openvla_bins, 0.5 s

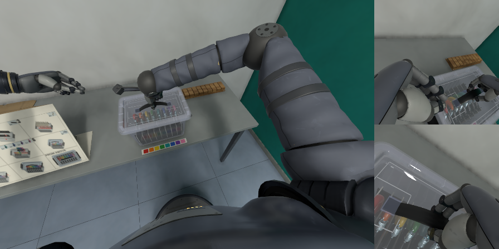R -163 -89 596, -6 60 79, -22 -78 58, 1, tips 14 38 123, 24 57 124, 6 52 124, -10 43 56, -22 42 51. L -387 -124 450, 85 36 38, 3 70 -72, 0, tips 15 -42 124, 23 -50 125, 6 -50 125, -10 -41 60, -21 -40 55. Base. Camera 626, 0 -59 -81

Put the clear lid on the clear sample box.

128 128 128 128 128 128 24 125 112 132 129 138 130 128 136 130 128 128 128 128 128 128 128 128 128 128 128 128 1 128 128 128 128 128 128 128 128 128 128 128 128 128 128 128 128 128 128
